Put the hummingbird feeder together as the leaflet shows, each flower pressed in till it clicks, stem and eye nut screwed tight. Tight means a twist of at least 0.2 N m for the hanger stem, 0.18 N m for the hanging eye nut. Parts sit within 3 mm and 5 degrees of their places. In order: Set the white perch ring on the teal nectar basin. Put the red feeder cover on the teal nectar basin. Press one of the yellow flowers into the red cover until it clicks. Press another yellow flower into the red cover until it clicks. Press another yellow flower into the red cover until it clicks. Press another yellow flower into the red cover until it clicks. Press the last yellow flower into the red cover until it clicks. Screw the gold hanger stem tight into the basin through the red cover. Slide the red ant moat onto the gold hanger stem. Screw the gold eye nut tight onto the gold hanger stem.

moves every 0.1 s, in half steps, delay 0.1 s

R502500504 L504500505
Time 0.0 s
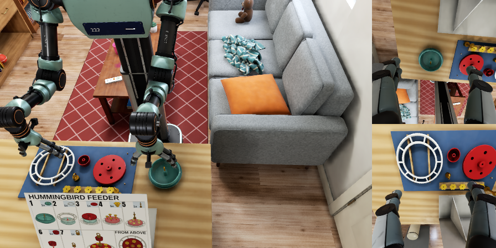C553 R352724386500600500600500501126t500425646i512574647m488574647e353694464 L466711368500600500400500499126t500575645i512426647m488426647e472681447

R502502501t500498499i500503499m500503499 L502502501
Rt500490494i500510495m500510495
Rt500481487i500520488m500520488
Rt500477482i500524484m500524484
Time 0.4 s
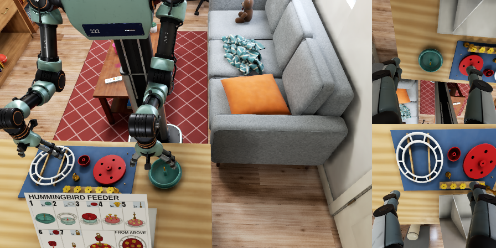C553 R352724384500600500600500501126t500420642i512579644m488579644e353694464 L466711367500600501400500499126t500575645i512426647m488426647e471681446

Rt500482485i500520486m500520486
hold
hold
hold
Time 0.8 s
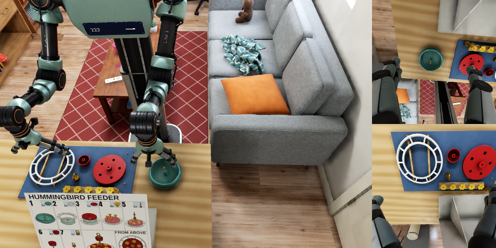C553 R352724386500600500600500501126t500399626i512602629m488602629e353694464 L466711368500600500400500499126t500575645i512426647m488426647e472681447

R499502504t500500501i500499500m500499500 L506502502
R492512514500506500500t500509508i500490506m500490506 L525500503
R481526523500512500500t500512510i500487508m500487508 L548500505
R473546530499516502500t500512509i500487508m500487508 L568502505497500500500
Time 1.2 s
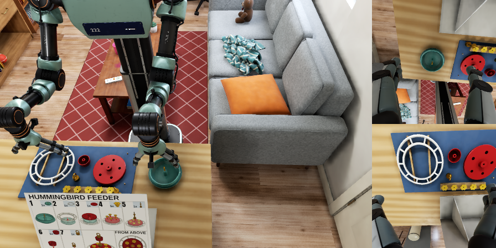C553 R350726387500600500600500498126t500403630i512596632m488596632e352694465 L469711368500600500400500499126t500575645i512426647m488426647e473681446

R468566534499522502500t500508506i500492505m500492505 L584504504
R467578535500526500500t500506504i500496502m500496502 L588502504
R467580535500526500500t500501501i500498502m500498502 L588500504
R468578534498524499500t500503503i500497503m500497503 L591500504
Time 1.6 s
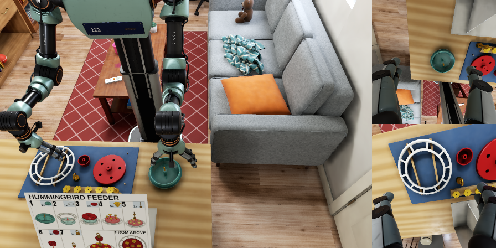C553 R343740393500600501598500481126t500413638i512586638m488586638e346696474 L486711368500600499400500499126t500575645i512426647m488426647e486683447

R472570529497522500500 L588500504502500501500
R481556523499518502500t500505503i500495503m500495503 L587500506
R488540516499512502500t500502501i500498501m500498501 L590502506
R496520509 L593502505
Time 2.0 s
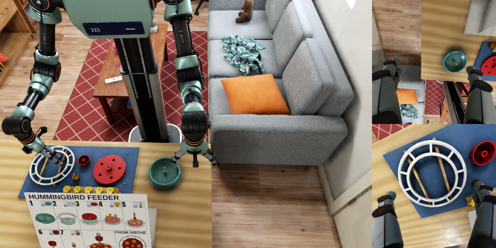C553 R338754398500600500594500467126t500416641i512583641m488583641e342697482 L505711368500600500400500500126t500575645i512426647m488426647e500681447

L590502506
R502500504500500500500 L587502506
L590502506
L590502506
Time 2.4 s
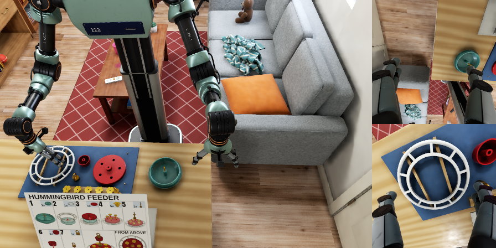C553 R337756398500600500594500466126t500417641i512583641m488583641e341697483 L524711368500600500400500500126t500575645i512426647m488426647e514677448

L589502507
L589502507
L585502509
L571502507
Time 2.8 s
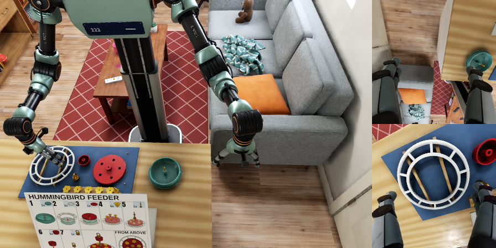C553 R337756398500600500594500466126t500417641i512583641m488583641e341697483 L542711368500600501400500500126t500575645i512426647m488426647e524672448

L551502507
L529500508498498499500
hold
hold
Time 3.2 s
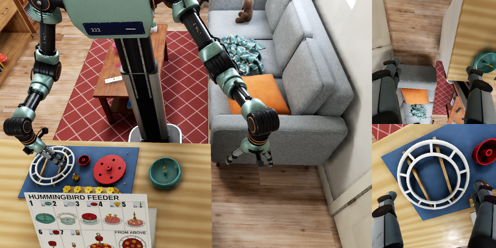C553 R337756398500600500594500466126t500417641i512583641m488583641e341697483 L551711369500600500400500499126t500575645i512426647m488426647e528667448

hold
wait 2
R503500507 L503504510
hold
hold
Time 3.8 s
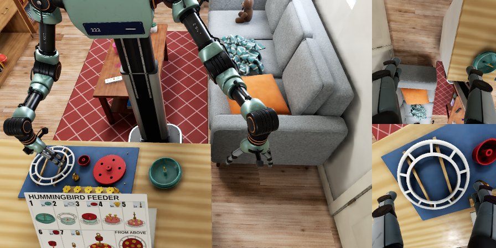C553 R337756399500600500594500466126t500417641i512583641m488583641e341697483 L551711369500600500400500499126t500575645i512426647m488426647e528667448

L504502508
hold
R500502503
R500518503
R500538503
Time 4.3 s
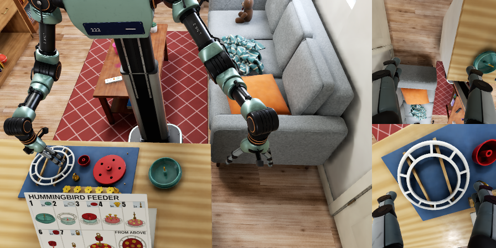C553 R337756399500600500594500466126t500417641i512583641m488583641e341697483 L551711369500600500400500499126t500575645i512426647m488426647e529668448

R500556503
R500562503
R502554504500498500500
R502536504
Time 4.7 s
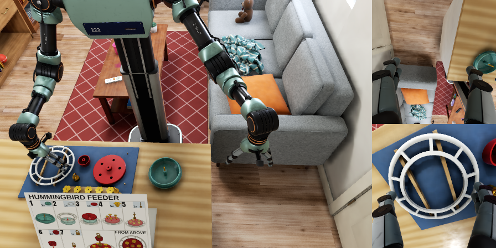C553 R337767399500600500594500466126t500417641i512583641m488583641e344698482 L551711369500600500400500499126t500575645i512426647m488426647e529668448

R500518503499500502500
hold
hold
hold
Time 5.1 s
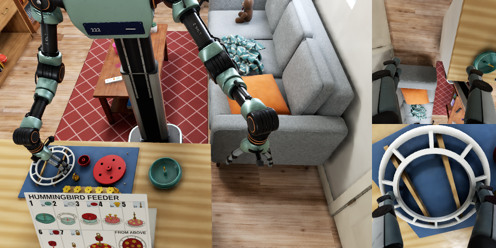C553 R337772398500600500594500466126t500416640i512583641m488583641e346698480 L551711369500600500400500499126t500575645i512426647m488426647e529668448

R502502504t500502501i500498501m500498501
Rt500507504i500494503m500494503
Rt500512505i500490504m500490504
Rt500514506i500489505m500489505
R504488505
R509468509
R526446516
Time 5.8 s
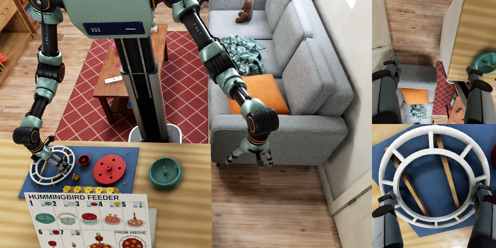C553 R338770399500600500594500466126t500418641i512582642m488582642e346698481 L551711369500600500400500499126t500575645i512426647m488426647e529668448

R551436529
R571436541
R580446546
R572462540
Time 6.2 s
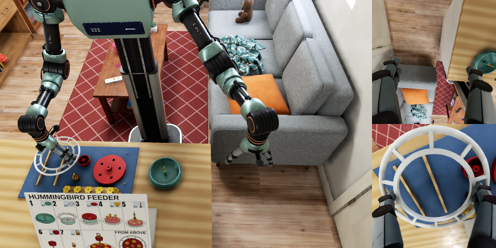C553 R349757405500600500594500466126t500418641i512582642m488582642e349700488 L551711369500600500400500499126t500575645i512426647m488426647e529668448

R555478530
R535490520
hold
R505502504
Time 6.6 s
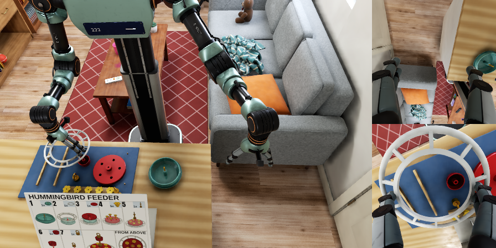C553 R359752410500600500594500466126t500418641i512582642m488582642e358703494 L551711369500600500400500499126t500575645i512426647m488426647e528668448

hold
R502500504
B500502505
B501507519
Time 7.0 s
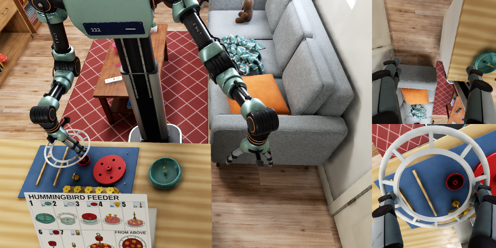C553 R359752410500600500594500466126t500418641i512582642m488582642e359703494 L551711369500600500400500499126t500575645i512426647m488426647e528668448

R505500504 B502513537
B503517550
B504520557
B505519554
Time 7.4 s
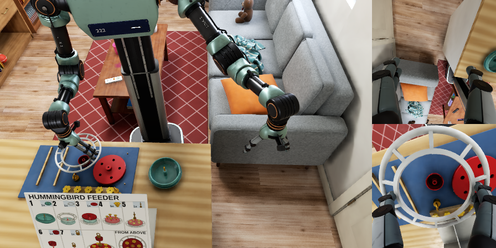C553 R377753403500600500597500478126t500418641i512582642m488582642e367703487 L573710385501600500401501487126t500575645i512426647m488426647e540667457

B505515541
L494502498 B504509525
hold
B502499501
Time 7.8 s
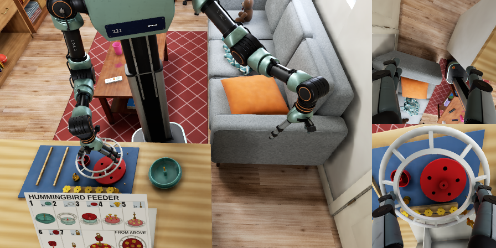C553 R399752397499600500599501488126t500418641i512582642m488582642e379703477 L595712400499600500403499476126t500575645i512426647m488426647e553666471

L493498507 B501499501
B501501503
B500502505
B500503507
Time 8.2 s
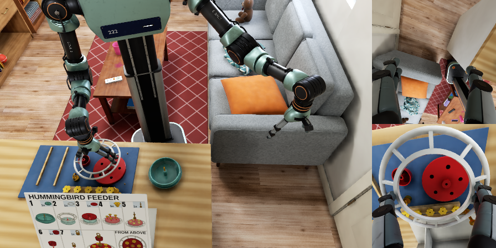C553 R397753396500600500599500489126t500418641i512582642m488582642e379703477 L593711401501600500403501476126t500575645i512426647m488426647e553666471

B501504509
L496500505 B501504510
B501504511
B501504513
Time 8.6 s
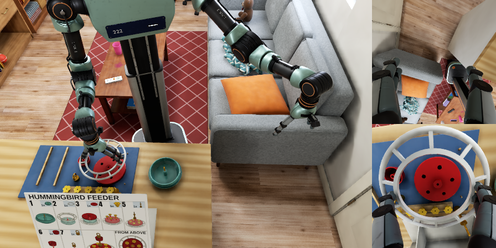C553 R403752395500600500600500492126t500418641i512582642m488582642e382703475 L599711405500600500404500473126t500575645i512426647m488426647e556666474

B501505514
B501505515
B501506515
B501506516
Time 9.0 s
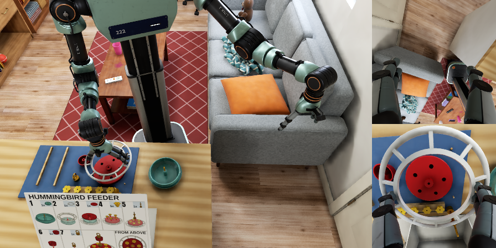C553 R410752394500600500600500496126t500418641i512582642m488582642e386703473 L606711412500600500405500469126t500575645i512426647m488426647e560666478

B501506517
B501505517
B501506517
B501506518
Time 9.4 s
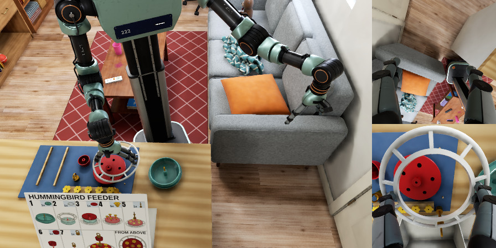C553 R419752393500600500600500501126t500418641i512582642m488582642e390703470 L614711421500600500407500464126t500575645i512426647m488426647e564666485

B501506518
B501506518
B502507517
B502506517
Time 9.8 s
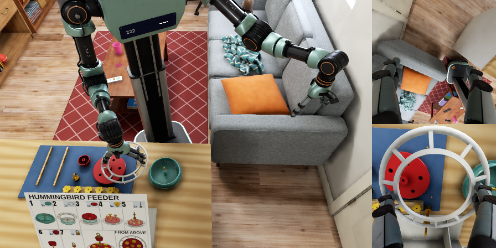C553 R428752392500600500600500506126t500418641i512582642m488582642e396703468 L621711431500600500409500459126t500575645i512426647m488426647e568666492

B501506516
B501506516
B501505515
B501505515
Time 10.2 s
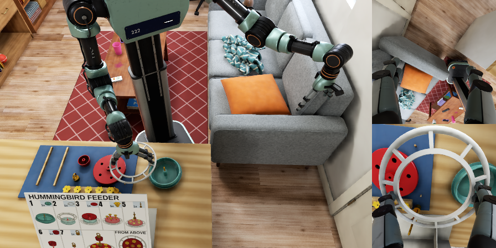C553 R437752392500600500599500511126t500418641i512582642m488582642e401703466 L628711440500600500411500455126t500575645i512426647m488426647e572666498

B501505514
B501504512
B501504511
B500503510
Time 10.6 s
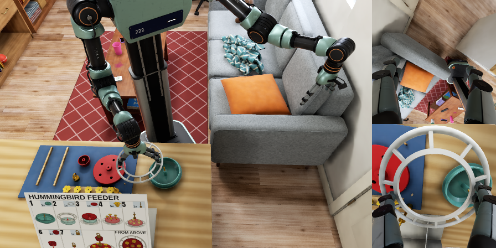C553 R444752392500600500599500515126t500418641i512582642m488582642e405703465 L633711448500600500413500451126t500575645i512426647m488426647e575666504

B500503509
B500502507
B501502506
B501502504
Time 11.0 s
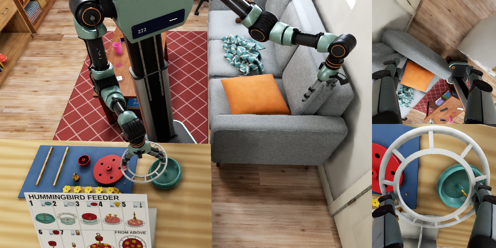C553 R448752392500600500598500518126t500418641i512582642m488582642e408703464 L636711452500600500414500449126t500575645i512426647m488426647e576666508

B500501503
hold
hold
hold
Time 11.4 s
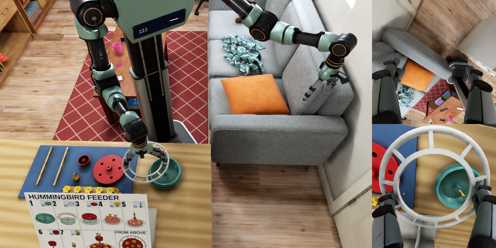C553 R450752392500600500598500518126t500418641i512582642m488582642e409703464 L637711454500600500414500448126t500575645i512426647m488426647e577666509

hold
hold
hold
R500498503 L498502506
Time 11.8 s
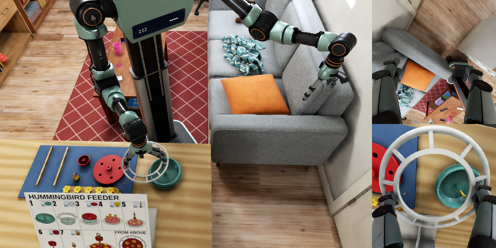C553 R449752392500600500598500518126t500418641i512582642m488582642e409703464 L636711454500600500414500448126t500575645i512426647m488426647e577666509

hold
R499500504
hold
hold
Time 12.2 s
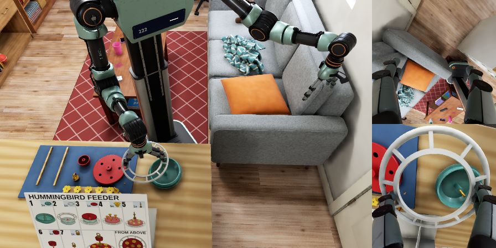C553 R449752392500600500598500518126t500418641i512582642m488582642e408703463 L636711454500600500414500449126t500575645i512426647m488426647e577666509

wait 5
R499498504 L498502506
hold
L498502506
hold
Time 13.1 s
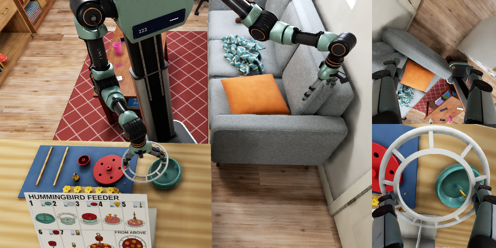C553 R449752392500600500598500518126t500418641i512582642m488582642e408703463 L636711454500600500414500448126t500575645i512426647m488426647e577666509

hold
B499499503
B494495516
B487490532
B482487542
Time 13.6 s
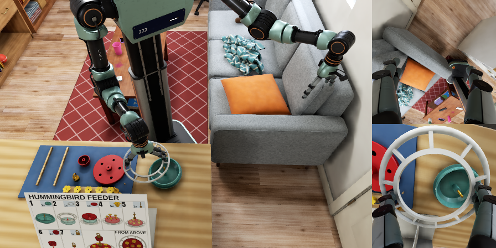C553 R452752392500600500598500522126t500418641i512582642m488582642e408703463 L637712460500600501416500446126t500575645i512426647m488426647e576666512

B483488541
B489492527
hold
hold
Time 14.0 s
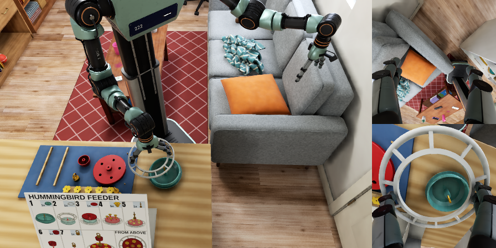C553 R456751397500600500595500531126t500418641i512582642m488582642e407703461 L633710483501600500422500438126t500575645i512426647m488426647e568667529

hold
hold
R497498510
hold
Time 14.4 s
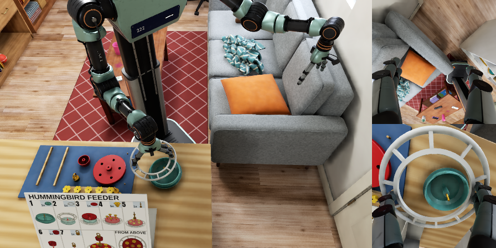C553 R458752395500600500595500531126t500418641i512582642m488582642e407703461 L635712480500600500422500438126t500575645i512426647m488426647e568666528

hold
hold
hold
hold
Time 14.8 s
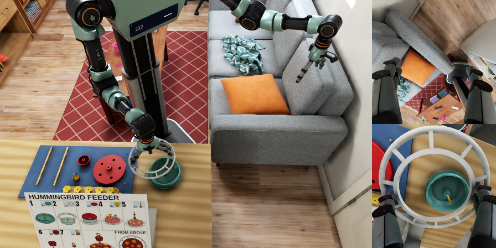C553 R456752396500600500595500531126t500418641i512582642m488582642e407703461 L634711482500600500422500438126t500575645i512426647m488426647e568666529

R520502492500502500500 L499502504
R538508481500504500500
R558518470500506500500
R565530465500506500500
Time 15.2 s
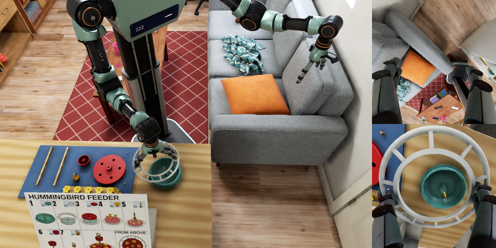C553 R462753392500600500596500529126t500418641i512582642m488582642e412702459 L634711481500600500422500438126t500575645i512426647m488426647e568666528

R545538478
R515540496
R499528504
hold
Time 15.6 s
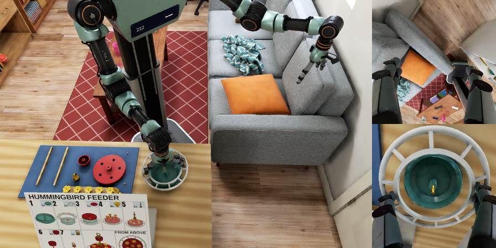C553 R470761388499600501596500527126t500418641i512582642m488582642e421701454 L635711481500600500422500438126t500575645i512426647m488426647e568666528

hold
hold
hold
hold
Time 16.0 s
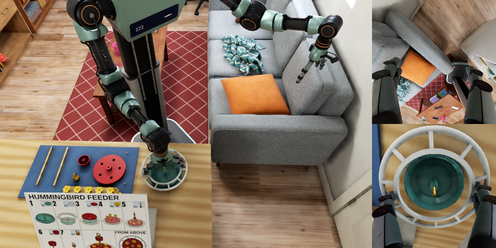C553 R470762388500600501596500527126t500418641i512582642m488582642e421701454 L634711481500600500422500438126t500575645i512426647m488426647e568666529

R502500504
R504500505
hold
hold
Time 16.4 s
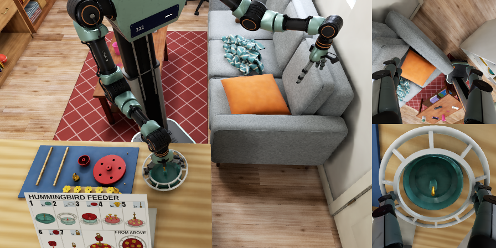C553 R470762388500600501596500527126t500418641i512582642m488582642e421701454 L634711481500600500422500438126t500575645i512426647m488426647e568666528

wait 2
R499502504
R499506504
R496510505
R496512505499500502500
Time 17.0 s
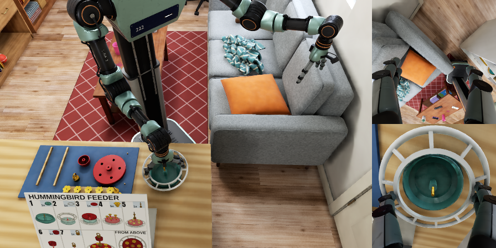C553 R470762388500600501596500527126t500418641i512582642m488582642e421701454 L634711481500600500422500438126t500575645i512426647m488426647e568666528

R498512506
R501512506
R499512504
R499510504
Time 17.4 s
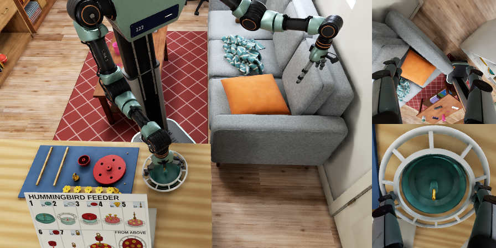C553 R470765388499600500596501527126t500418641i512582642m488582642e421701454 L634711481500600500422500438126t500575645i512426647m488426647e568666528

R496510505497500500500
R499510504
R499512504
R499512504
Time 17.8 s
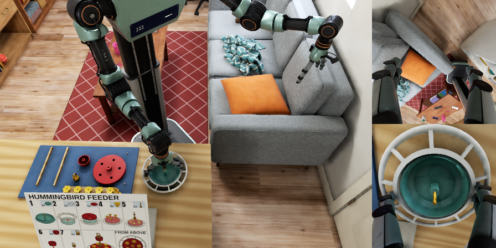C553 R469767388499600499596501527126t500418641i512582642m488582642e421701455 L634711481500600500422500438126t500575645i512426647m488426647e568666528

R499512504
R502510504
R502510504
R499512504
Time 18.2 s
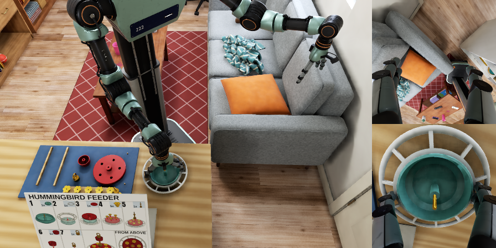C553 R469770388499600499596501527126t500418641i512582642m488582642e421701455 L634711481500600500422500438126t500575645i512426647m488426647e568666528

R499510504
hold
R499498504500500500500 L496502505
hold
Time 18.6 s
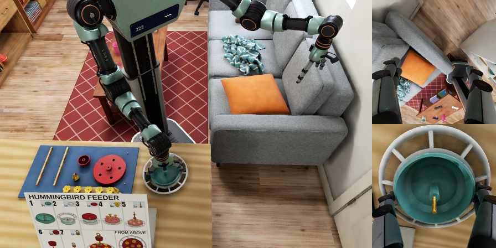C553 R470771388500600499596500527126t500418641i512582642m488582642e421701454 L634711481500600500422500438126t500575645i512426647m488426647e568666528

hold
hold
hold
hold
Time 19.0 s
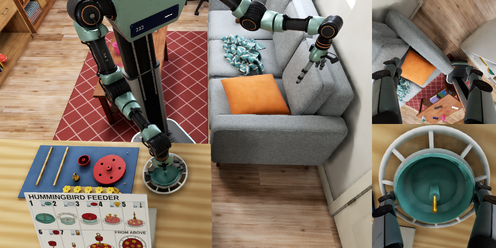C553 R469771388500600499596500527126t500418641i512582642m488582642e421701454 L634711481500600500422500438126t500575645i512426647m488426647e568667528

Ri500491504
Rt500506503i500496502m500495502
Rt500499500i500501500m500501500
Rt500498499i500502499m500502499
R499498504t500498499i500502499m500502499
R499484504t500499499i500501499m500501499
R499470504
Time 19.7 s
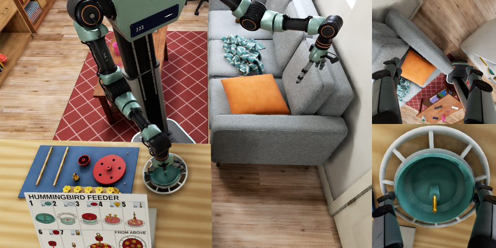C553 R469771388500600499596501527126t500415640i512584641m488584641e421701454 L634711481500600500422500438126t500575645i512426647m488426647e568667529

R501468506
R501472506502500501500
R501482506
R500494503
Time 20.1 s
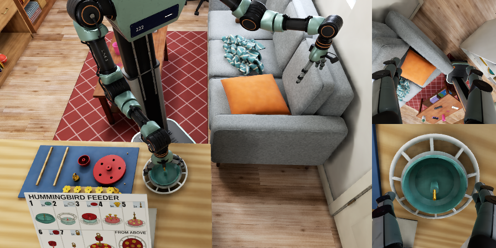C553 R469764388499600500596501526126t500415640i512584641m488584641e421701455 L634711481500600500422500438126t500575645i512426647m488426647e568667529

hold
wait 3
R499500504
R498500506
hold
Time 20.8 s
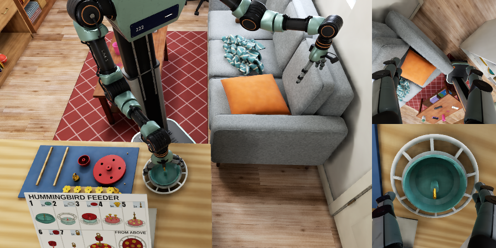C553 R469764388499600500596501526126t500415640i512584641m488584641e421701455 L634711481500600500422500438126t500575645i512426647m488426647e568667529

hold
hold
R491478506500506500500t500509505i500491505m500491505
R476456505500512500500t500512506i500487506m500487506
R447450509500518500500t500512505i500487505m500488505
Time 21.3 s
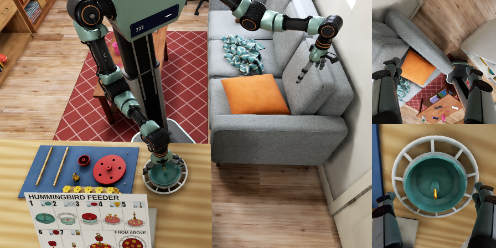C553 R468762388499600500597501525126t500416640i512583641m488583641e420701455 L634711481500600500422500438126t500575645i512426647m488426647e568667529

R419456510500522500500t500508502i500490502m500490502
R396468514500526500500t500505501i500488501m500488501
R389482514500526500500i500487500m500487500
R389494514501526498500t500504500i500488500m500487500
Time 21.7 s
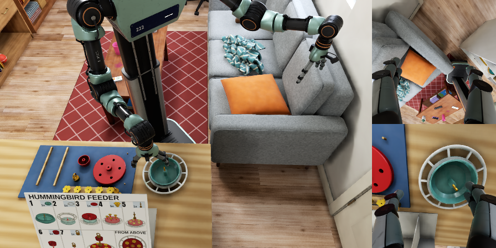C553 R453752389500600500600500509121t500429646i512567647m488567646e403701455 L634711481500600500422500438126t500575645i512426647m488426647e568667529

R392500513501526498500t500510500i500488500m500488500
R392506513500526500500t500510500i500488500m500487500
R389512514500528500500t500510499i500488500m500487500
R393516512500526500500t500508499i500488500m500488500
